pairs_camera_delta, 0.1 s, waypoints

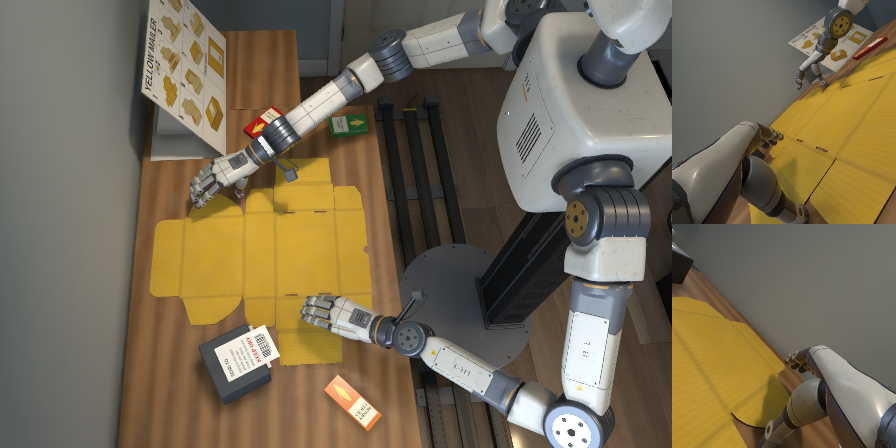R -283 -59 1400, -44 62 65, -74 16 -66, 96, tips 14 -16 120, 21 106 124, 4 107 126, -12 107 122, -28 105 102. L -12 202 1274, -47 24 85, 78 57 27, 96, tips 15 8 123, 21 -106 124, 4 -106 125, -13 -107 122, -28 -104 102. Camera 1256, 5 -47 -88

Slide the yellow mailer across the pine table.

R: position x=+9 y=+24 z=-14 rotation rx=-0.1 ry=+0.3 rz=+0.6 thumb thumb_x=+1 thumb_y=+2 thumb_z=+2 index index_x=+0 index_y=+0 index_z=+0 middle middle_x=+0 middle_y=-1 middle_z=+0 ring ring_x=+0 ring_y=+0 ring_z=+0 little little_x=+0 little_y=+0 little_z=+0 | L: position x=-9 y=-8 z=+3 rotation rx=+0.0 ry=-0.1 rz=-0.1 thumb thumb_x=+0 thumb_y=+2 thumb_z=+0
